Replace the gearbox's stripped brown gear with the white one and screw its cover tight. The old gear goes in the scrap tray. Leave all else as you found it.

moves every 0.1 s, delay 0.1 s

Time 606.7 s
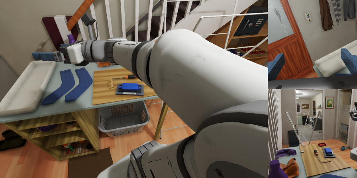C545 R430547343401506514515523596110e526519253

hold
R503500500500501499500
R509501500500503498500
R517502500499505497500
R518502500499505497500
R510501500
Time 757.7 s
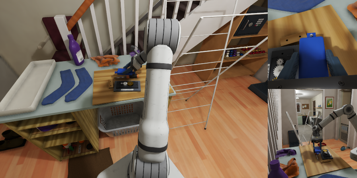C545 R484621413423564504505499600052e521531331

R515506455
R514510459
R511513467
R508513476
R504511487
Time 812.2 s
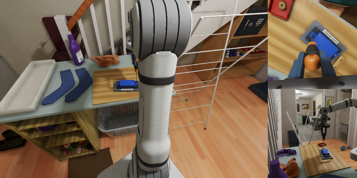C545 R503594399500600500448500414027e512520308

R499500499499446500500
R499500499499446500500
R500499499499446501500
R501499499499446501500
R502500497500446501500
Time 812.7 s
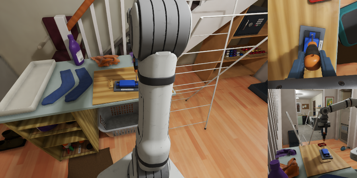C545 R503594398500600500543500410027e512520307

R500500497500445500500
R500500498500445500500
R501501500499449500500
R502504500499468501500
R501507500
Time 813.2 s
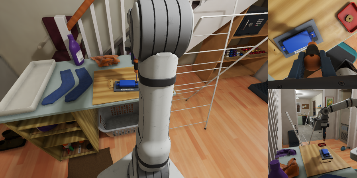C545 R503595398501600500598499481027e512520307

R500506500500498500500
hold
hold
hold
R500503500500522500500
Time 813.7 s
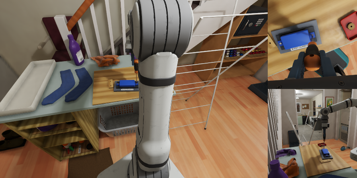C545 R503596398500600500599500486027e512520307

R500503501500544500500
R498503502500554499500
R499503502500555499500
R499503501501556499500
R500503502501556499500
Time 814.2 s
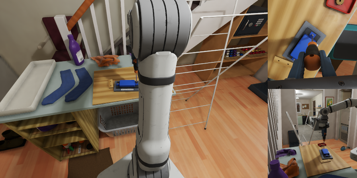C545 R503596398500600500551500414027e512520308

R500503501501555499500
R500503501501555499500
R501503501501556499500
R501503503500556499500
R503503502500555500500
